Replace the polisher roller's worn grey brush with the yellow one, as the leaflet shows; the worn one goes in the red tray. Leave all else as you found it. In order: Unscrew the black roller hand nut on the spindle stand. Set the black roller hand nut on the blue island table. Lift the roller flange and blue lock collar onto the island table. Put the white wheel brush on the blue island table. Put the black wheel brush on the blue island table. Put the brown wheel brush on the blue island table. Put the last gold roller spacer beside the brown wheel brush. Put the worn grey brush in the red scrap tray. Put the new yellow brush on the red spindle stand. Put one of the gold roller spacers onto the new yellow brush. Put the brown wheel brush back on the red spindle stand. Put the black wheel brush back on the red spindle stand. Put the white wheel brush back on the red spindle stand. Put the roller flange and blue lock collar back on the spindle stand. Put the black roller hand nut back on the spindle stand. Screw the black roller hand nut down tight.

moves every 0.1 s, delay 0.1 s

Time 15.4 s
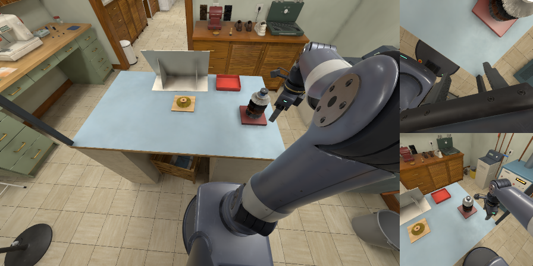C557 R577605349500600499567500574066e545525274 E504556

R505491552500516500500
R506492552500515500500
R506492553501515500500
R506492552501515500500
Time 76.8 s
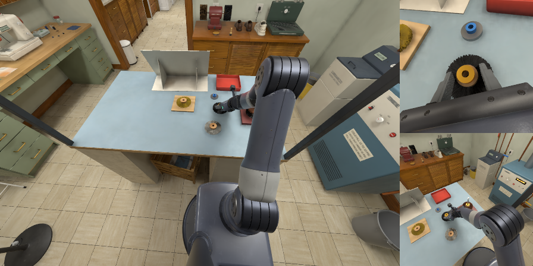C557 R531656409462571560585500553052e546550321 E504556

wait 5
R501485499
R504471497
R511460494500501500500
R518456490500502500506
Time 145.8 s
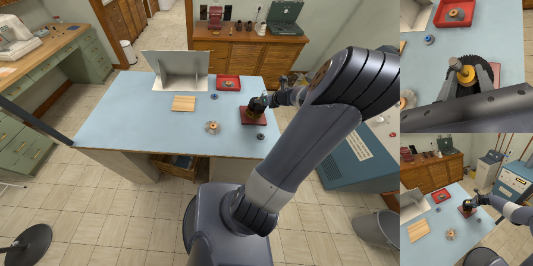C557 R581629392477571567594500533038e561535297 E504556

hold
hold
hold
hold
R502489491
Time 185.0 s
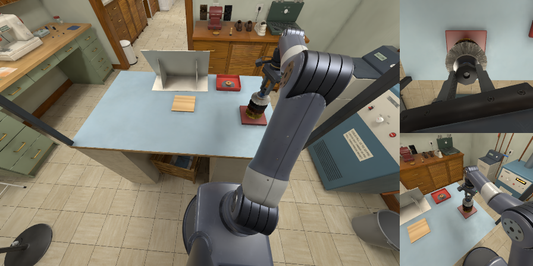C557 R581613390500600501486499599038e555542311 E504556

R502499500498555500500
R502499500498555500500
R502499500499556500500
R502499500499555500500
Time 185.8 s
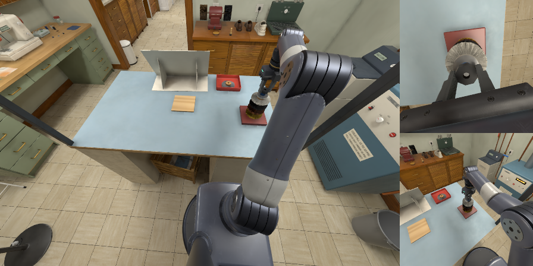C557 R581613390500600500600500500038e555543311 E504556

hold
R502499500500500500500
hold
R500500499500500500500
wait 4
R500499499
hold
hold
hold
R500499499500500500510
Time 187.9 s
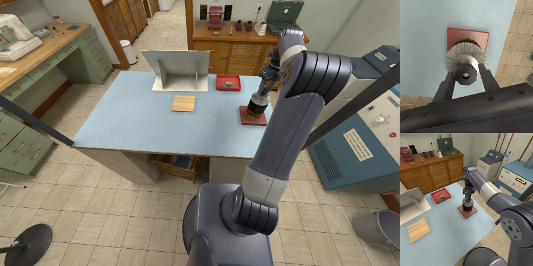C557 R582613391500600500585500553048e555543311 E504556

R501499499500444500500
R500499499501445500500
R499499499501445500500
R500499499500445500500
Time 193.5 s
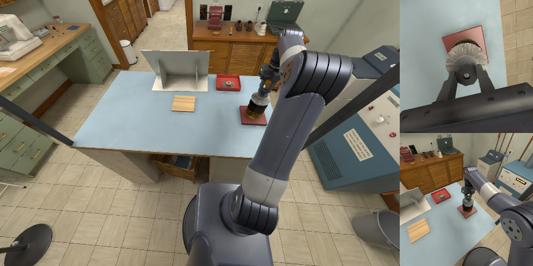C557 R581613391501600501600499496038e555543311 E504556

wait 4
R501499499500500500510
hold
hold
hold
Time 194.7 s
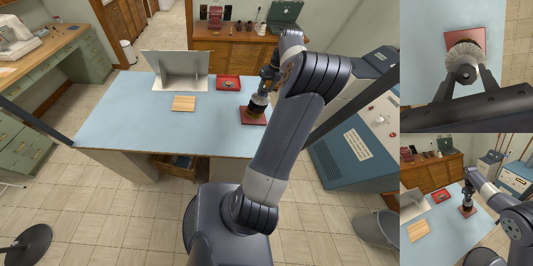C557 R582613390500600500598500521048e555543311 E504556

R500499499501446501500
R500499499500445500500
R500500499500445500500
R500500499501445501500
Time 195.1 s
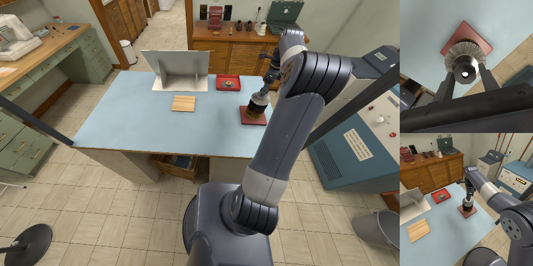C557 R582613391500600500549500587048e555543311 E504556

R501499499501445501500
R500499499500445500500
R500499499500445500500
R500499499501444500500
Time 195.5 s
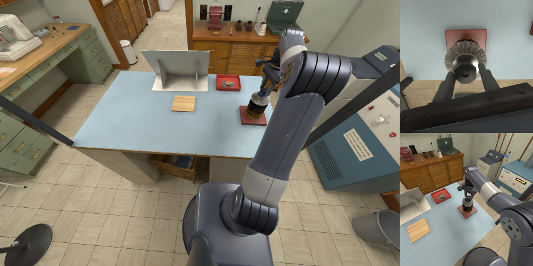C557 R582613391500600499458500591048e555543312 E504556

R500499498501444500500
R500499498500445500500
R500500499500445500500
R500500500500445500500
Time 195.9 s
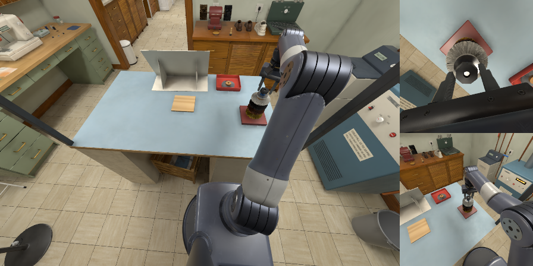C557 R582613390500600500404500529048e555543311 E504556

R500499499500445500500
R500499499501445501500
R500499499501445501500
R500499499500445500500
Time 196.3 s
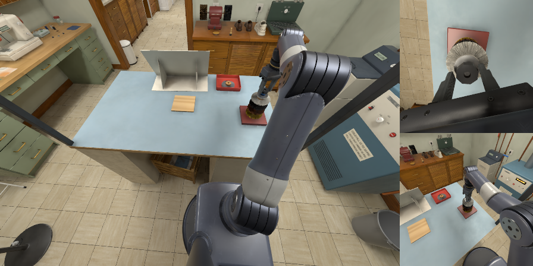C557 R582613390500600500410500457048e555543311 E504556

R500499499500445500500
R500500499501444500500
R500500499501445500500
R500499499501445500500
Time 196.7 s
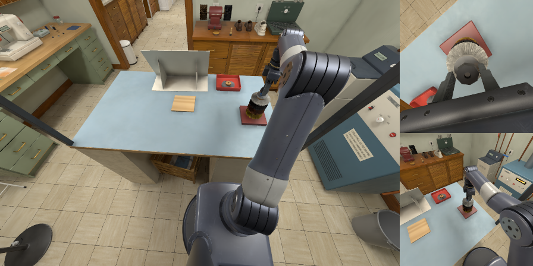C557 R582613390500600500473500404048e555543311 E504556

R500499499500445500500
R500499499500444500500
R500499499500457500483
R500499499501480500500
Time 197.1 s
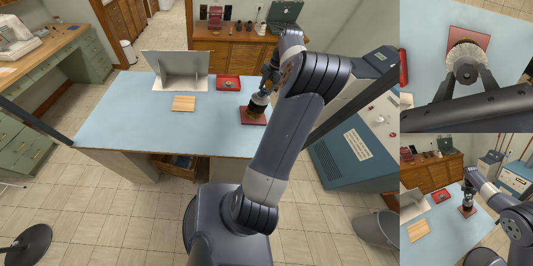C557 R582613391500600500554499416048e555543311 E504556

hold
hold
hold
hold
R500499499500513500490
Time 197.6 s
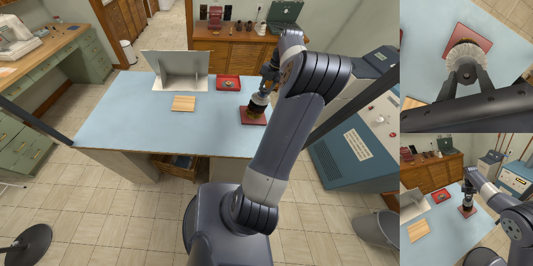C557 R582613390501600500568500427038e555543311 E504556

R500500499500535500500
R500500499500550500500
R500500499499555500500
R500500499499556500500
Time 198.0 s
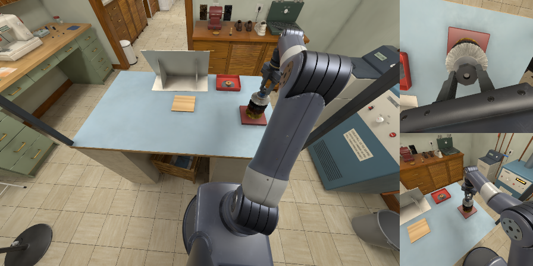C557 R582613390501600500529500404038e555543311 E504556

R500500500499555500500
R500500500499555500500
R500500501499555500500
R500499501499555500500
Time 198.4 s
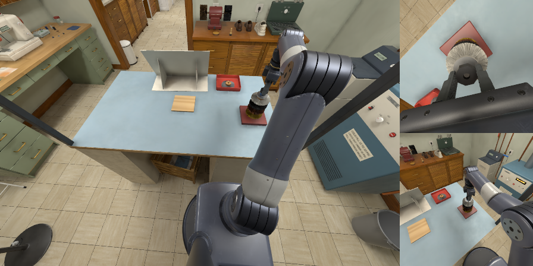C557 R582613390500600500448500415038e555543311 E504556

R500499501499555500500
R500499501499556500500
R501499502499556501500
R501499502500555500500
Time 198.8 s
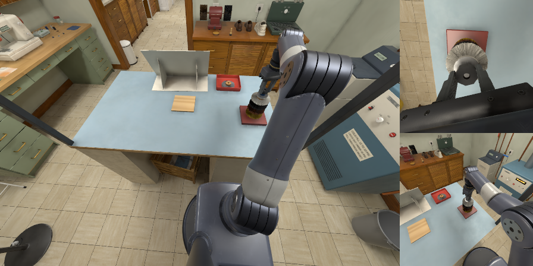C557 R581613390501600500402501483038e555542311 E504556

R501499502500555500500
R502499502500556500500
R502499502500556500500
R503499502500555500500
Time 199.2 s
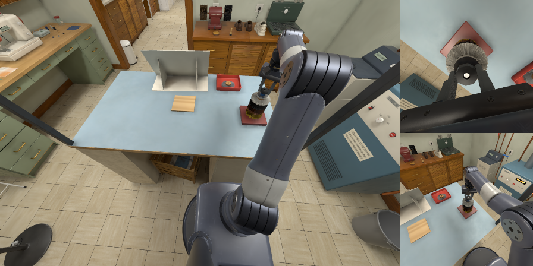C557 R581614390500600500422500562038e555543311 E504556

R503499501499555500500
R503499501499556500500
R503499501499556500500
R503499500499555500500
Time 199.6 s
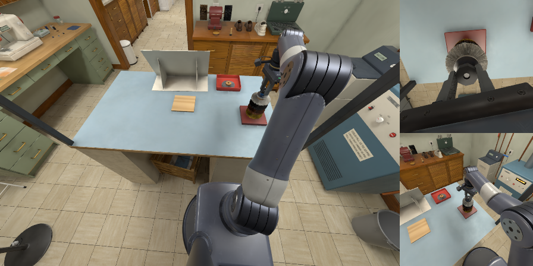C557 R581614390500600500505500600038e555543311 E504556

R503499500499555500500
R503499499499555500500
R503499499499555500500
R503499499498556500500
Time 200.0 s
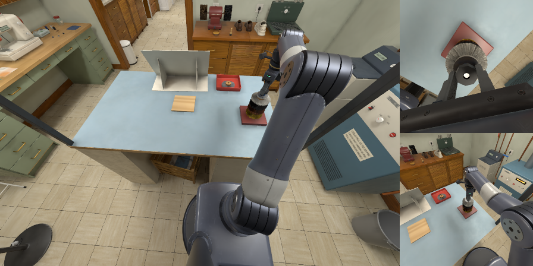C557 R581614391500600501578499563038e555542311 E504556

R503499498498556500500
R502499498499543500500
R502499498499520500500
hold
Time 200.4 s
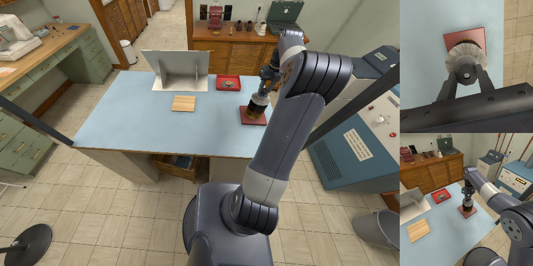C557 R581614391501600501600499501038e555543311 E504556

hold
R502499498499500501510
hold
hold
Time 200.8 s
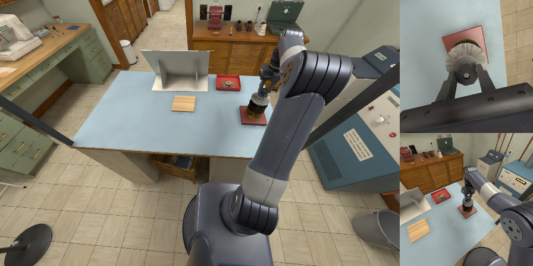C557 R582614391500600501600500496044e555543311 E504556

hold
R500500499500496500500
R500500499500476500500
R500499499500455500500
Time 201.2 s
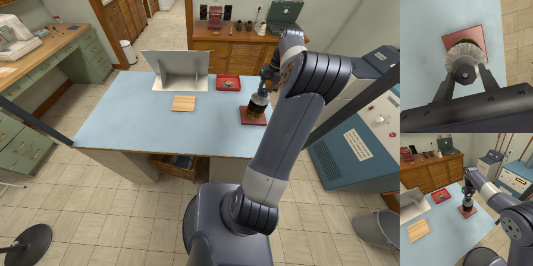C557 R582614390500600500600500504048e556543311 E504556

R499499499501446500500
R499499499501444500500
R500499499501443500500
R501499499500444500500
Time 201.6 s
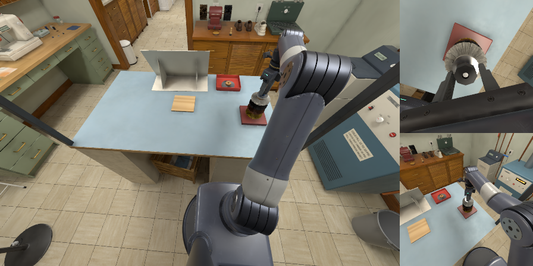C557 R582614390500600500566500576048e555543311 E504556

R500499499500444500500
R500499499500444501500
R500499499500445501500
R500500499501444500500
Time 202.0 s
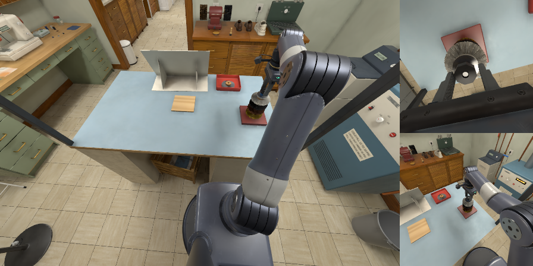C557 R582614390500600499486501599048e556543312 E504556

R500500499501444500500
R500499499500444500500
R500499499500444500500
R500499499500444501500
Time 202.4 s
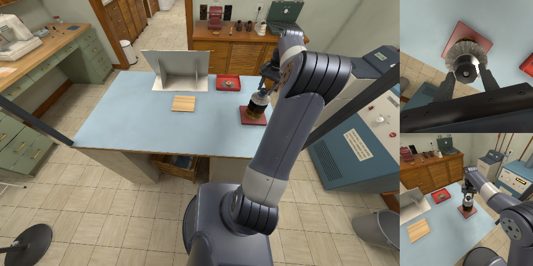C557 R582614391500600500416500554048e555543311 E504556

R500499499500444501500
R500500499501444500500
R500499499501444500500
R500499499501444500500
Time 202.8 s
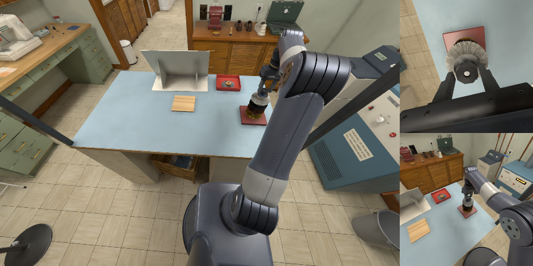C557 R582614391500600500402500482048e555543311 E504556

R500500499500444500500
R500499498500445500500
R500499499500444500500
R500499499501448500483
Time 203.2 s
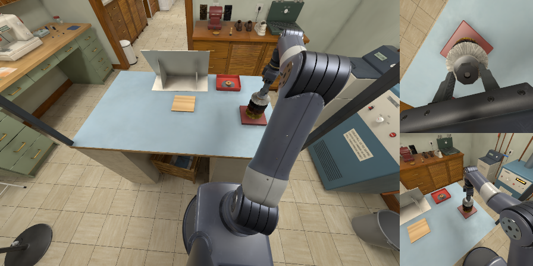C557 R582614390500600500458500409048e555543311 E504556

R500500499501468501500
R501499499500489500500
R501499500
R501499500500504500500
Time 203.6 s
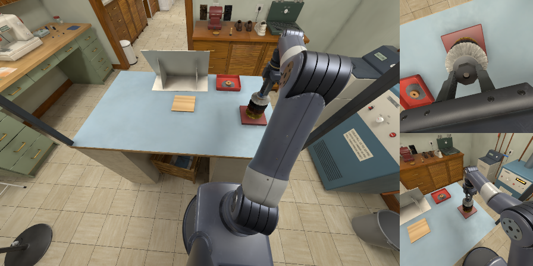C557 R582614390500600500497500400038e555543311 E504556

R501499500500524500500
R501499500500545499490
R501499500500554499500
R501499500499556499500
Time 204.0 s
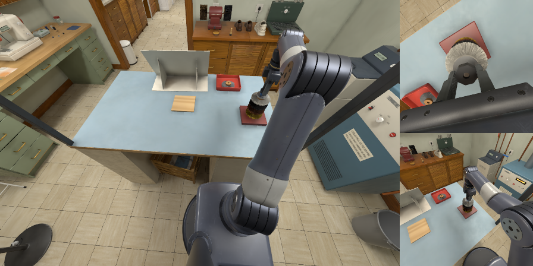C557 R581614390500600500463500407038e555543311 E504556

R501499500499557500500
R501499500499557500500
R501499500499556500500
R501499500499556500500
